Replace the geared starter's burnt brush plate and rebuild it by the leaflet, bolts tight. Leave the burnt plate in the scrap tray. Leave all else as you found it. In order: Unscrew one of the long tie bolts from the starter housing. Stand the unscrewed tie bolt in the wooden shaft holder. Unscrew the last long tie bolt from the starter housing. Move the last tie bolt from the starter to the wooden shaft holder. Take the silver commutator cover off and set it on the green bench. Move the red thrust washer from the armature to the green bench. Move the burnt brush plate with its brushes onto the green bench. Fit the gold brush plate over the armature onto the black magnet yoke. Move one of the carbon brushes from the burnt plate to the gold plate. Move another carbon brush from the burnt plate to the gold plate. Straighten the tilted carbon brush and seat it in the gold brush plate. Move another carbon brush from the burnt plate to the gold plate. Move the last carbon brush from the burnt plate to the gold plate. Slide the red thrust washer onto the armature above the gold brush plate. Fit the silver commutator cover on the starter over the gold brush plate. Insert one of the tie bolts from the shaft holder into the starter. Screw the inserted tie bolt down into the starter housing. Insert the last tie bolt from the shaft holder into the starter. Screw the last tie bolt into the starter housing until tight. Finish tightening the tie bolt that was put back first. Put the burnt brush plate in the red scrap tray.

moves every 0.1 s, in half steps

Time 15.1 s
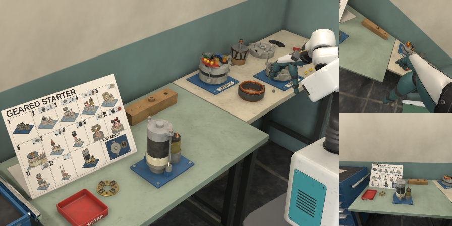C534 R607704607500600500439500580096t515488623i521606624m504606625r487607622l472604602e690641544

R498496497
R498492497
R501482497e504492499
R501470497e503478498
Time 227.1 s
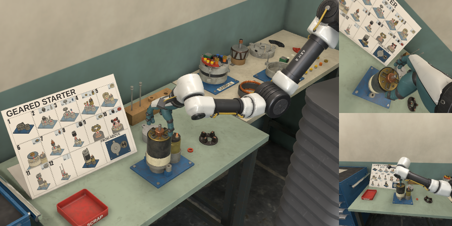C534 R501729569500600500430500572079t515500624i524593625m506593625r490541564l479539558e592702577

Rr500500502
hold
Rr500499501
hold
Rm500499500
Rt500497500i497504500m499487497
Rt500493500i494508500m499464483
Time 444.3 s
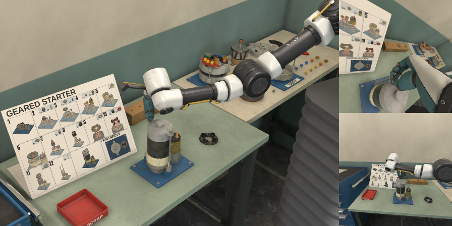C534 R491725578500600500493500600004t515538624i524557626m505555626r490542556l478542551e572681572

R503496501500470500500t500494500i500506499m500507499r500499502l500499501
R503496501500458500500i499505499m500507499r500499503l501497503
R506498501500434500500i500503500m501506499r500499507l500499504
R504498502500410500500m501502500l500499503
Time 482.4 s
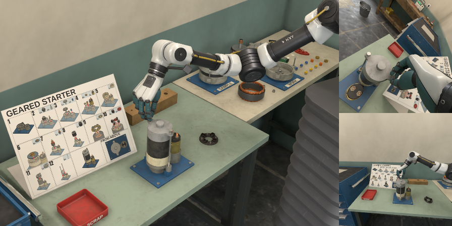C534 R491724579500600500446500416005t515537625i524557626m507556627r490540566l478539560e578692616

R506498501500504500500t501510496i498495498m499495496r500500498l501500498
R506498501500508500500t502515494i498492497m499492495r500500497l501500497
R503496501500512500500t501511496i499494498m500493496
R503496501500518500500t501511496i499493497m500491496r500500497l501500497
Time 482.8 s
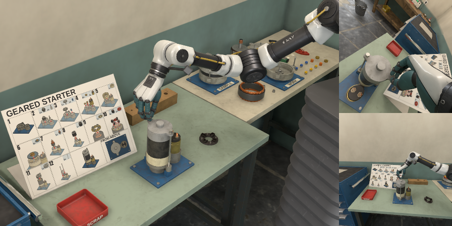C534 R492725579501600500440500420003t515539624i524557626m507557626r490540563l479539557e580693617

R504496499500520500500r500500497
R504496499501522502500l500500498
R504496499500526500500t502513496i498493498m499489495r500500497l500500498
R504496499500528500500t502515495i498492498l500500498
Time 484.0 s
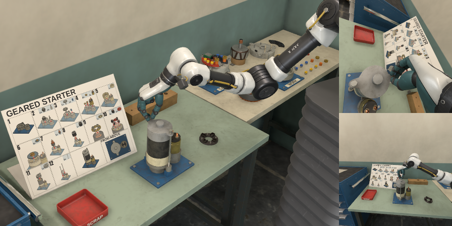C534 R492725579500600500401500487000t514540624i525556626m506553625r490542556l478542551e588703606

hold
hold
Rt502515494
Rt502510496i498495497m500497498r500499502l500499501
Rt501500499i499501499m500504500r500498507l501498505
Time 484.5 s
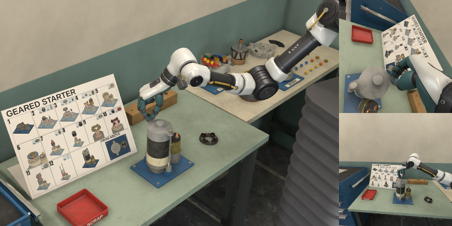C534 R492725579500600500401500488000t515540624i525557626m506553625r490543556l478542551e588703605

Rt501493501i500505500m500509501r500498506
Rt500491501i500505500m500509501r500499508
Rt500491501i499505500m500508501l500500502
R502496499t500496500i499502500m500503500r500499503l500500502
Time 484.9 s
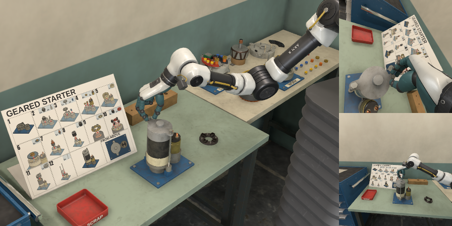C534 R492725579500600500401500488016t515532625i525562625m506562626r490540565l479540556e588703605

Rr500500501
Rt500501500m500499500l500500502
hold
hold
Rl500499501
hold
Rl501499501
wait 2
R502496499502498499500t500501500i500499500m500499500
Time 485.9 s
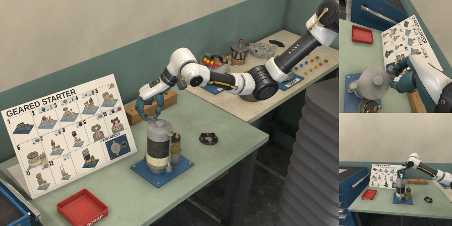C534 R492725579500600500401500488017t515531625i524563625m506563626r490540566l479539560e588703605

R502496499503494501500
R502496499501488502500
R502496499500480500500
R501496502500470500500
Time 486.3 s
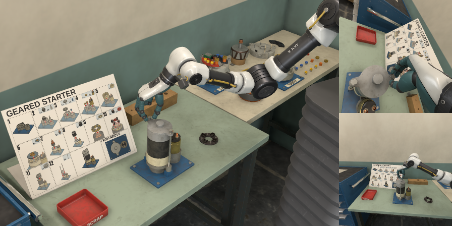C534 R492725578500600501403501477015t515532625i524562625m506562626r490540566l479539560e588702606

R500496500500458500500
R503496501500432500500
R502496499500406500500
R501496502499396498500
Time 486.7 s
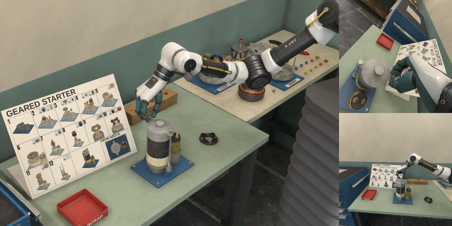C534 R492725579500600502427501432015t515532625i524562625m506562626r490540566l479539560e584698614

R500494500497396499500
R502494499497400499500
R503496498500404500500
R507496495500430500500
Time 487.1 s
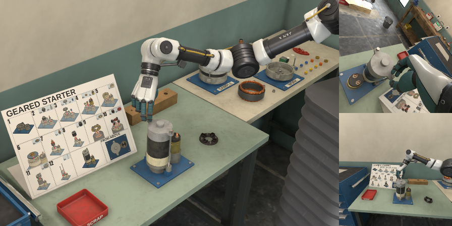C534 R491725579500600501485501401015t515532625i524562625m506562626r490540566l479539560e571686611

R507494495500464500500
R504494499500490500500
R504496502
hold
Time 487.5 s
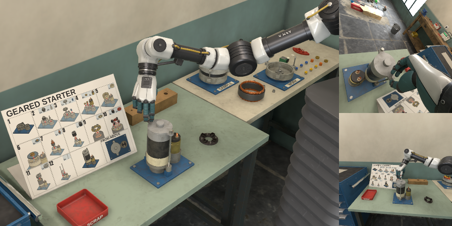C534 R491725579500600501494501400015t515532625i524562625m506562626r490540566l479539560e568682608

hold
R502496499500504500500
R503496498498518501500
R503496498498530501500
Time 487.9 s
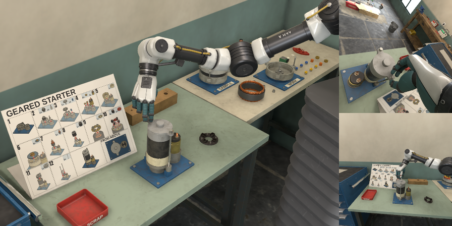C534 R491725578500600500486500401015t515532625i524562625m506562626r490540566l479539560e569683609

R504494499498526501500
hold
hold
hold
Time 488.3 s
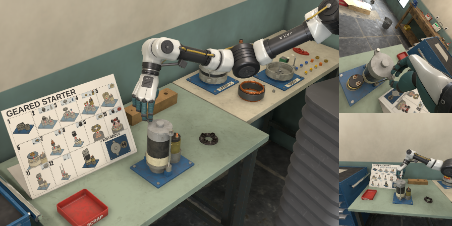C534 R491725579500600500478500402015t515532625i524562625m506562626r490540566l479539560e572686612

hold
hold
R504496499t500505500i500495500m500495500
hold
Rt500506500i500495500m500494500
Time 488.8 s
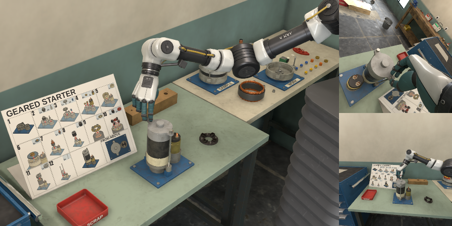C534 R491725579500600500478500402009t515535625i524558626m506558626r490540566l479539560e572686612

Rt500506500i500494500m500494500
Rt500500499i500494500m500494500
Rt500504498i499498499m500498499
R503498501t501511496i498496498m500497497r500500498l500500498
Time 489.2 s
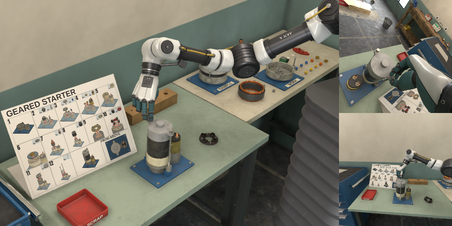C534 R491724578500600499478499402004t515535625i524555626m506554626r490540566l479539560e572686612

Rt501516495i498496497m500496496r500500497
Rl501500497
Rt501513496i499494498m500494497r500500497
Rt501512496r500500497l501501497
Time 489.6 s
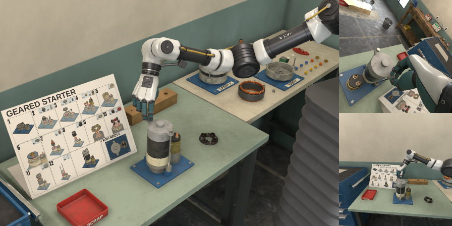C534 R491725579500600499478499402003t515538624i524556625m506556625r490540563l479539557e572686612

hold
R504496499500504500500m499493497r500500497l500500498
R504496499500510500500l500500498
R504496499500514500500r500501497l500500498
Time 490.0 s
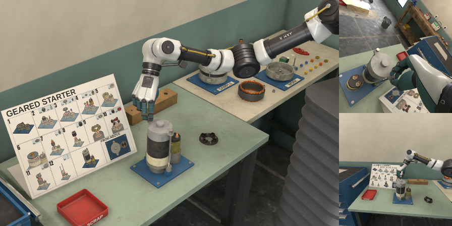C534 R491725579500600499475499403002t515538624i524556626m506555625r490540560l479539554e573687613

R504496499500516500500
R504496499500520500500i498494497m500496498r499501498l500501498
R504496499500522500500
R504496499501526502500
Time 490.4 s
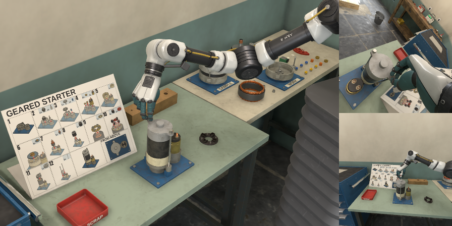C534 R492725579500600499463499407002t514538624i524556625m506554625r490541557l479540552e575690615

R504496499500528500500r500501499l500501499
R504496499500532500500
R503496498500536500500t503512496i498493498m500494498
R503496498500542500500m500495498r500501499
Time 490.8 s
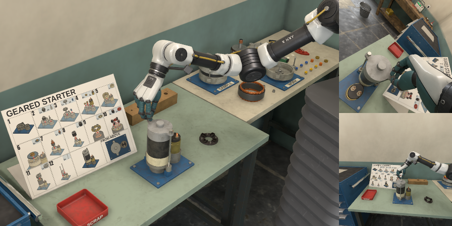C534 R492725579500600500443499418002t514538624i524556625m506554625r490542556l478541551e579693617

R503496498500550500500
R503496498500560500500t503511496
R503496498500572500500
R503496498500566500500
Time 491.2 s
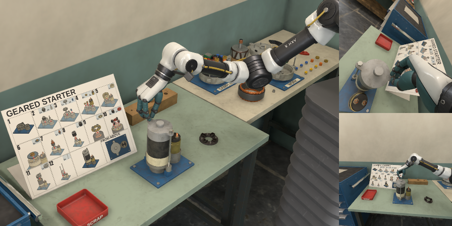C534 R492725579500600499415499447002t514538624i524556626m506555625r490543556l478541551e585699614

R503496498500546500500
R504496499502522499500t505513496m500494497
R503496501502508499500t506512496
R503496501500502500500t506513496m499493497
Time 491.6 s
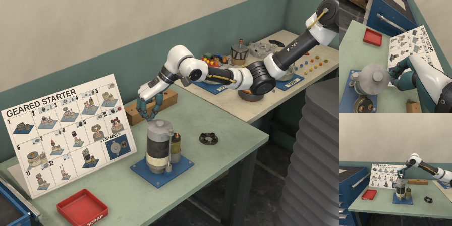C534 R492725578500600500406500466002t513538624i524555626m507555625r490543556l478541551e587701610

Rt506515495i498492497m499492496
Rt506517494i498491496
Rm500492496
hold
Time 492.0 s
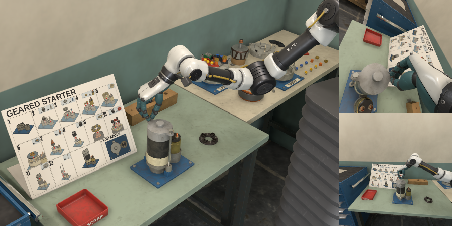C534 R492725579500600500406499466001t514539624i524555625m506555625r490543556l478541551e587701610

Rt505512496i498494498m500494497
Rt501504499i499498499m500498499
Rt500499500i500501500m500501500
Rt500497500i500503500m500503500
Rt500495500i500505500m499505500
Rt501494500i500506500m500507500r500500503l500500503
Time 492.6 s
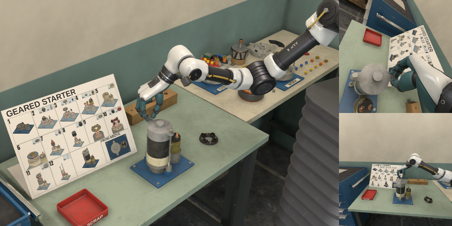C534 R492725579500600500406499467010t513535624i524560625m506559625r490543556l478541551e587701610

Ri499505500m500505500r500499503l500499503
Rt501498500i500502500r500498507l501498506
R503496498r500499504l500499504
Rt501500500i500499500l500500503
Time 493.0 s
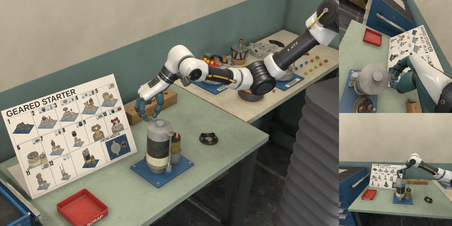C534 R492725579500600500406500467017t514531624i524563625m506563625r490541562l478540557e587701610

Rr500500502l500500502
hold
Rr500500502
Rr500500502l500500501
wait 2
R502496499502486499500r500499501
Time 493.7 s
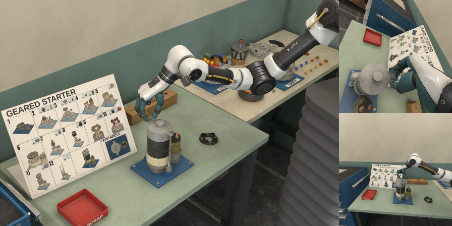C534 R492725578500600500406500466016t515531624i524562625m506563625r490541565l478540559e587701610

R502496499502474499500l501499501
R503496501500466500500
R503498501500464500500
R502496499500464500500
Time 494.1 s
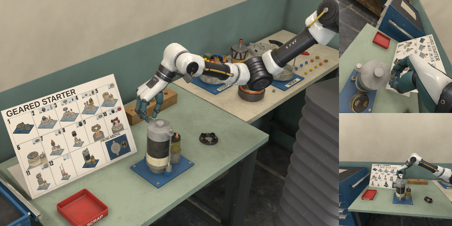C534 R492725579500600500417501445016t515531624i524562625m506563625r490540566l479539560e585699614

R502494499500468500500
R502494499500480500500
hold
hold
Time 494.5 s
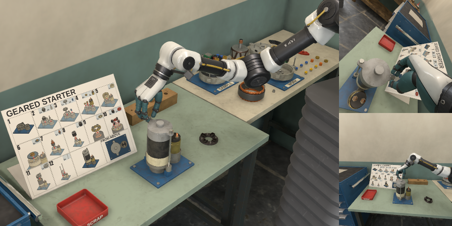C534 R492725579501600500424501435016t515531624i524562625m506563625r490540566l479539560e583697615

Rt500504500i500495500m500496500
hold
R504498499t500504500i500495500m500495500
Rt500504500i500494500m500495500
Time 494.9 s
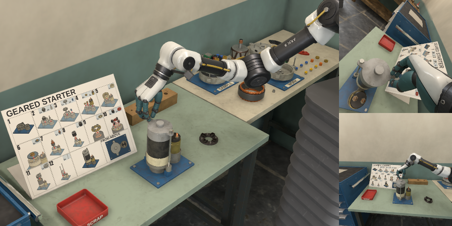C534 R492725579501600500424501435008t515535624i524558626m506558625r490540566l479539560e583697615

Rt500504500i500494500m500495500
Rt500504500i500499499m500501500
Rt500503499i499497499m500499499
Rt501509497i498495498m500496498r500501498l500501498
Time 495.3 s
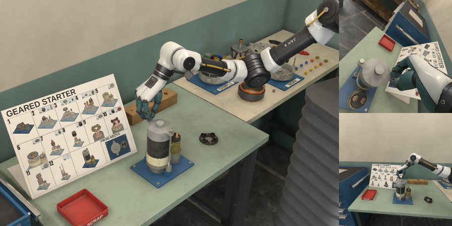C534 R492725579501600500424501435004t515537624i524556626m506557625r490540566l479539560e583697615

Rt502515494i498491497m500492496r500500497l501500497
Rt502516494i498490496m500491496
Ri498490496m499490496r500500497l501500497
Rr500500497
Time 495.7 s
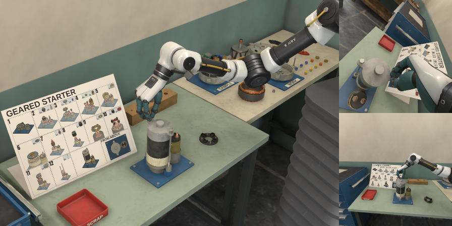C534 R492725579500600500424501435002t515538624i524554625m506556625r490540562l479539556e583697615

Ri498491497l500500498
Rr500500497l500500498
R504496499500502500500
R504496499500506500500t501516494m501493496r500500497l500501498
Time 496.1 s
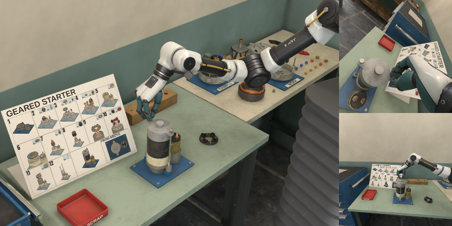C534 R492725579500600500423500436001t516538624i524554626m505555625r491540559l479539554e583697616

R504496499500510500500
R504496499500514500500
R504496499500518500500t501515494m499494497r499501499l500501499
R506496498500522500500
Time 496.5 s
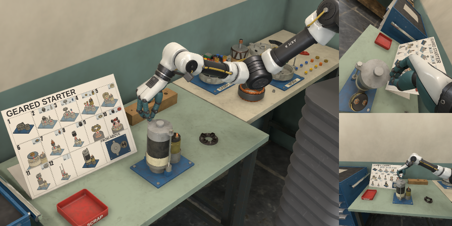C534 R492725579500600500417500445000t515539624i525554626m506555625r490540557l479541552e584698615

R505496497500524500500
R503496498500526500500r500501499l500501499
R503496498500530500500
R504496499500534500500
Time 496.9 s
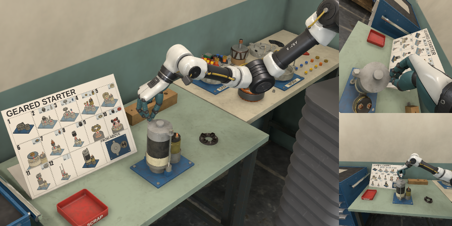C534 R492725578500600500407500462000t513539623i524553626m505555625r490541557l478542551e586701612

R504496499500538500500t504515495m500492497r500502499
R503496498502538499500
R503496498502536499500
R504496499500524500500
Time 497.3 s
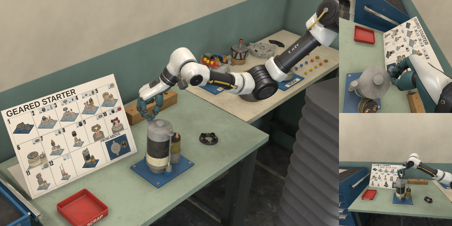C534 R492725578500600500401500487000t512539624i524553625m505556625r490543556l478542551e588703605

Rt506515494
R503496501
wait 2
Rt503508498i499496499m500496498
Rt499500500i500499500m500499500
Rt500498500i500502500m500502500
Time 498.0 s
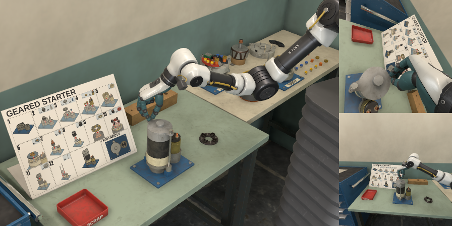C534 R492725578500600500401500488001t512539624i525553626m506556625r490543556l478542551e588703604

Rt500496500i500504500m500504500
Rt501493500i500511500m500507500r500499502l500499501
Rt502494500i500510499m500507500r500497503l500500503
Ri499509499m501503500r500498506l500499504
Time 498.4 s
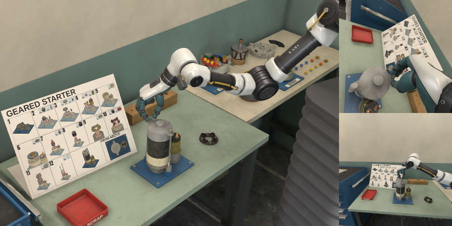C534 R492725578500600500401500488015t513533624i525562626m506563625r490542557l478541552e588703604

Ri499502500m501500500r500499504l501497504
Rt501500501i499499501l501498505
Rm500499500r500501504
R503496498i500498500
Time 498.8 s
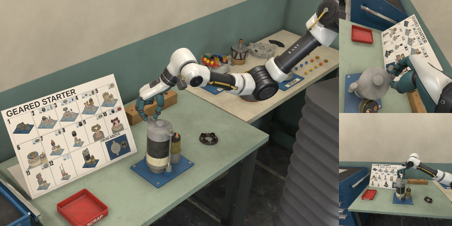C534 R492725578500600500401500488017t514531625i524564626m507563625r490541562l479539558e588703604

Rt501500500r500500502l500500502
Rr500500502
Rr500499501
hold
Rt500499500i500501500m500501500r500499501
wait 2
R502490499
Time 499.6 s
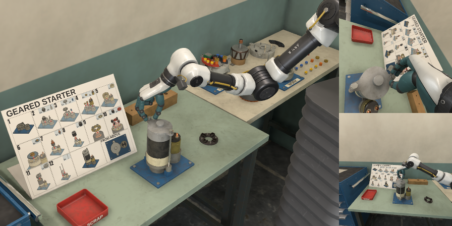C534 R492725578500600500401500488018t515531625i524563626m506563625r490540566l478539560e588703604

R502484499501500502500
R503474501
R506470498500496500500
R507468493500484500500
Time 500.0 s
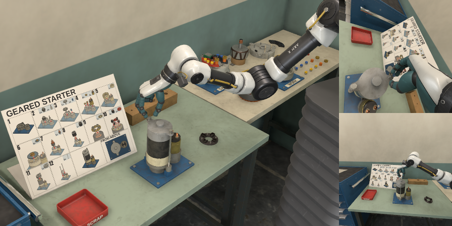C534 R492721578500600500401500488018t515530625i524563626m506564625r490540566l478539560e587702605

R510470486500472500500
R513472484500464500500
R515472483500462500500
R515474483500462500500
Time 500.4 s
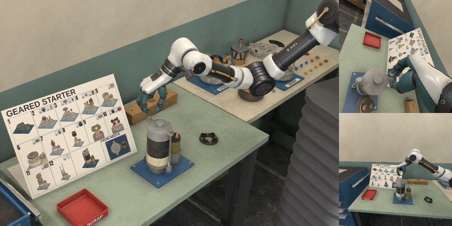C534 R494716575500600500406500466018t515530625i524563626m506564625r490540566l478539560e585701608

R516478481500462500500
R515482483500464500500
R516484484500464500500
R514486485500462500500
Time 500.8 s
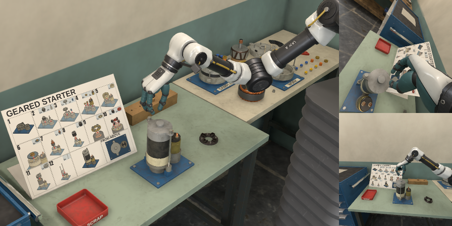C534 R497713572500600501418500443018t515530625i524563626m506564625r490540566l478539560e583698611

R517488486500462500500
R515490487500464500500
R515492487499464498500
R515496487499462498500
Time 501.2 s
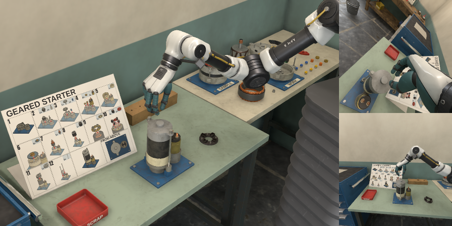C534 R499711570500600501436500423018t515530625i524563626m506564625r490540566l478539560e581696613

R515498487500462500500
R515498487500462500500
R516498489500464500500
R516502489500464500500
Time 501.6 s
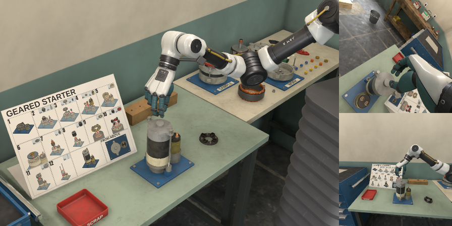C534 R502712567500600501459501409018t515530625i524563626m506564625r490540566l478539560e579694613

R516502489500462500500
R515504487500462500500
R515506487500462500500
R517508486500464500500
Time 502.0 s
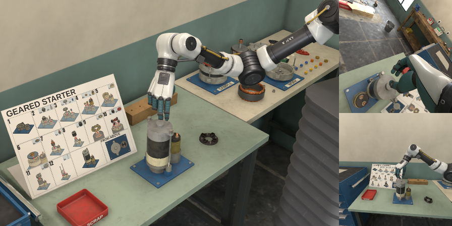C534 R505713565500600501484501401018t515530625i524563626m506564625r490540566l478539560e577692610

R518510488499464498500
R518510488500462500500
R516512489500462500500
R517514486500462500500
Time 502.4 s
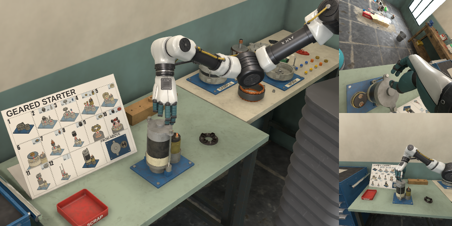C534 R508716563500600501511501401018t515530625i524563626m506564625r490540566l478539560e575691606

R515514487500464500500
R512514492500474500500
R507512495500486500500
R504508499500494500500
